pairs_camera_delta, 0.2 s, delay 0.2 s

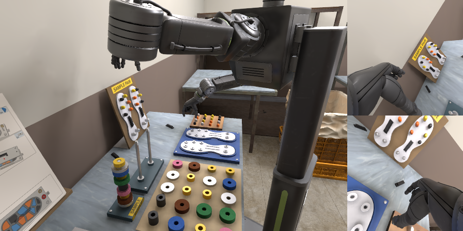R 93 1 1200, 5 91 41, -91 -13 39, 39, tips 13 4 104, 13 75 105, 5 36 62, -9 34 55, -18 33 50. L -160 -177 764, 3 92 40, 76 24 -60, 81, tips 13 10 103, 18 -89 104, 3 -90 105, -11 -90 102, -24 -88 86. Base. Camera 572, -3 -92 -40

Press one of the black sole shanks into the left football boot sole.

R: position x=-114 y=+19 z=+49 rotation rx=+0.3 ry=+19.8 rz=+9.8 grip=-1 thumb thumb_x=+0 thumb_y=+0 thumb_z=+0 index index_x=+0 index_y=+0 index_z=+0 middle middle_x=+0 middle_y=+0 middle_z=+0 ring ring_x=+0 ring_y=+0 ring_z=+0 little little_x=+1 little_y=+0 little_z=-1 | L: position x=-1 y=+1 z=+0 | base forward=+0 left=+0 turn_left=+0.0
